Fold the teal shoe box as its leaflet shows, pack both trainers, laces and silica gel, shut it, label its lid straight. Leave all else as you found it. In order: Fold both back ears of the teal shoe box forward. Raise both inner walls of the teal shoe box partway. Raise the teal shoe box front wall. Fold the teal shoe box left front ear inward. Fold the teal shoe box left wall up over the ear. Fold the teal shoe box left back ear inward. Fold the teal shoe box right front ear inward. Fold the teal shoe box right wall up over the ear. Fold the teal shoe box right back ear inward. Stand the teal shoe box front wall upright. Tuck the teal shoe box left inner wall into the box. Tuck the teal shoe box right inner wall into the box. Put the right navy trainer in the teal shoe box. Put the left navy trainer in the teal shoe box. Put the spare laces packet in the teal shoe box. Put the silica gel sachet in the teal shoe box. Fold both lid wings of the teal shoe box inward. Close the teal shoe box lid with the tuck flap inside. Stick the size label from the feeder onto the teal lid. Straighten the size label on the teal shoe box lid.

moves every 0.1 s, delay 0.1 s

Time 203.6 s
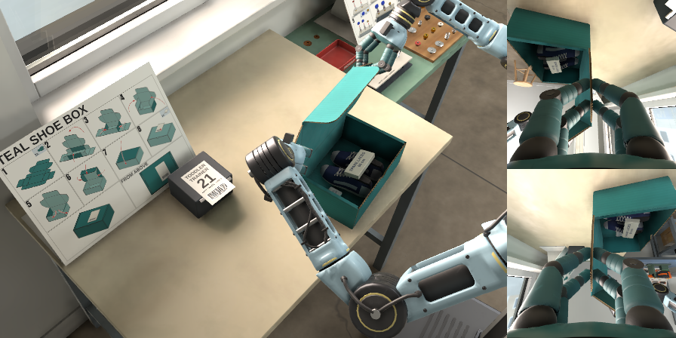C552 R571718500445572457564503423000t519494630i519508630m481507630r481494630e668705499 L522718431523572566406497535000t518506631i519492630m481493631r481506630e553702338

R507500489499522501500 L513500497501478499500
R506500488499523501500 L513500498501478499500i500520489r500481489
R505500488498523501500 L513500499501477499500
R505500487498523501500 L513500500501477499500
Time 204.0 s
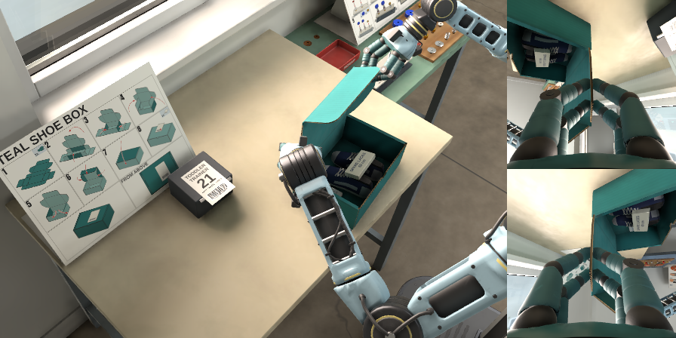C552 R573718496435571474540504409000t519494630i519508630m481507630r481494630e677708497 L526718430504571570400497508000t518506631i519493630m481493631r481506630e558704329

R503500487498523501500 L513500501502477499500
R502500487499523501500 L513500502502477499500
R501500487499522501500 L513500503502477499500
R501501486499522501500 L512501504501477499500e511515509
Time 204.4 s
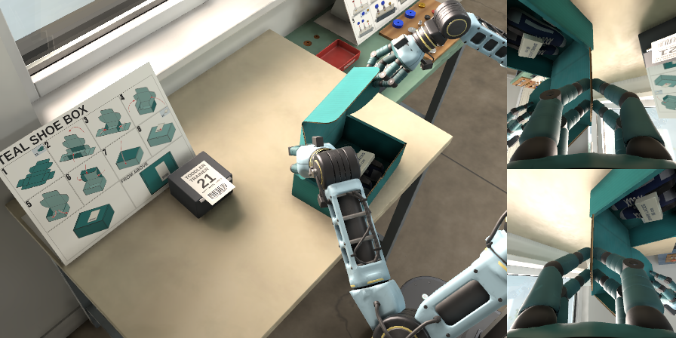C552 R574718493430571493513503401000t519494630i519508630m481507630r481494630e682711493 L530718430484570569402498480000t518506631i519493630m481493631r481506630e562706325

R500500486499523501500 L512500504501477499500e511517514
R499500486499523501500 L512500505501477499500
R498500487499523501500t500514492r500518490 L512500506501477500500
R497500487499523501500 L511500507501477500500
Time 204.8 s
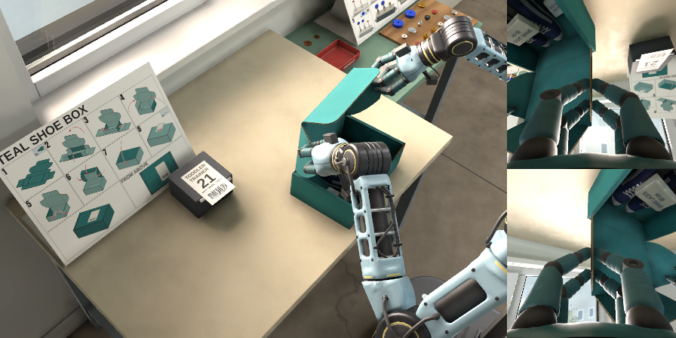C552 R574718489430570511486502401000t519494630i519508630m481507630r481494630e681715489 L533718432466570563411499454000t518506631i519493630m481493631r481506630e565711328

R496500487499523500500 L511500507501477500500
R495500488499523500500 L510499508501476499500t500485492m500524486r500482490
R495500488500523500500 L510499508501476499500
R495500488500523501500 L509499509501477500500
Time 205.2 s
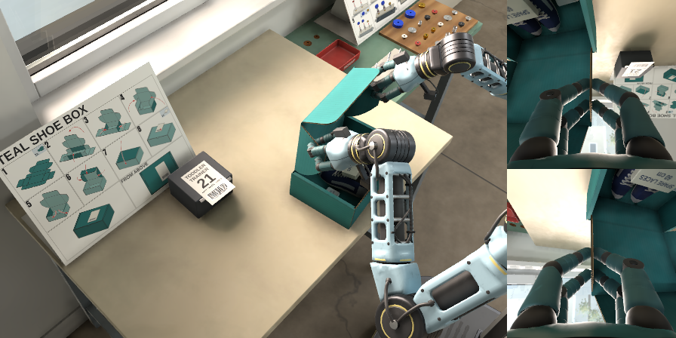C552 R573718485435570530459500409000t519494630i519508630m481507630r481494630e673720483 L536718434451570552428500431000t518506631i519493630m481493631r481506630e568717338

R494500488500523501500 L509500509501477500500
R495499490500519501500 L508499508501481500500
R497499494500512500500
hold
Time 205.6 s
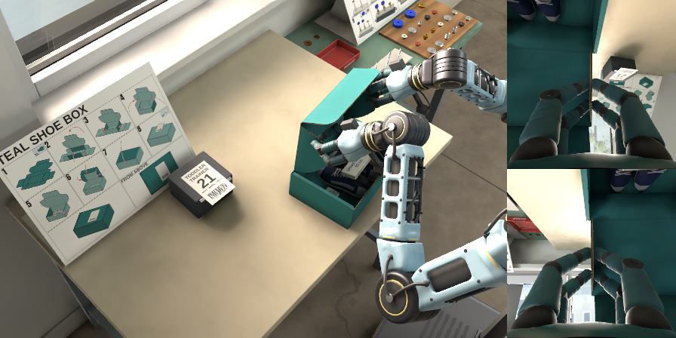C552 R571718482444570545437500422000t519494630i519508630m481507630r481494630e663722476 L539718437439570538448501415000t518506631i519492630m481493631r481506630e571720350

L501499500500499500500
hold
hold
R507505494504501506500 L506505494505500506500
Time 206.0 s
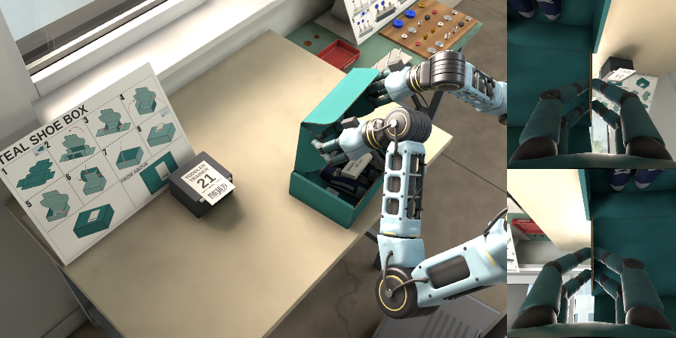C552 R571718481446570547435500424000t519494630i519508630m481507630r481494630e661722475 L539718437439570536449500414000t518506631i519492630m481493631r481506630e571720352

R513510488508501512500 L511510489509501512500
R518514484512501516500 L516514485512501516500
R518516485512501517500 L517516485513501517500
R517518486512500517500 L516517487513500517500
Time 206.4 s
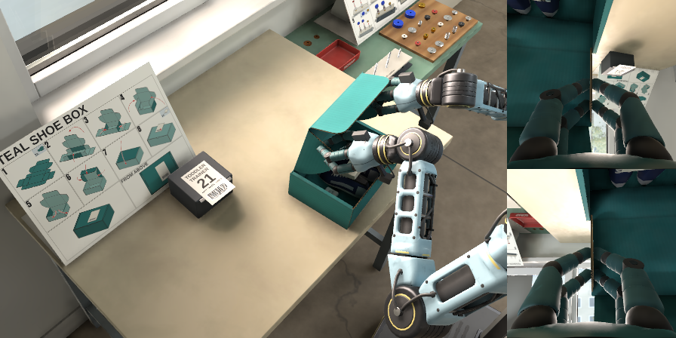C552 R575721478438557554434499425000t519494630i519508630m481507630r481494630e670724475 L542721434430557543448502414000t518506631i519493630m481493631r481506630e574721343

R516520488512500517500 L515519488513500517500
R515522489513500518500 L514520489513500517500
R514523489513500518500 L514521490513500517500i500519490
R513524490513500517500i500482490m500479488r500516491 L513522491513500517500
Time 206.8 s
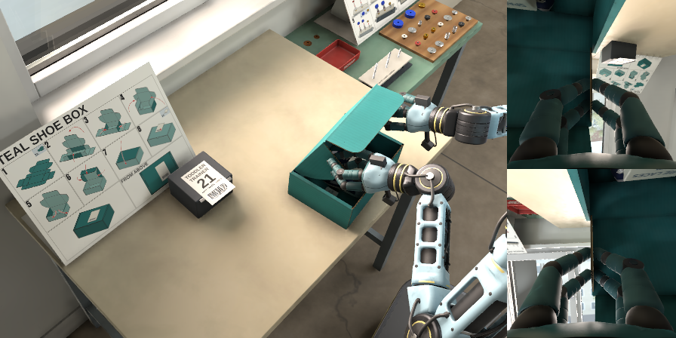C552 R581727474428533561434497425000t518494630i519508630m481508630r481494630e685723475 L547727430420534550448504415000t518506631i519493630m481493631r481506630e580721329

R512525491512500517500 L512523492513500517500
R511526492512500517500 L511524492513500517500
R509525493512499516500 L510522494513500516500
R506518495508499511500 L507515496509500511500
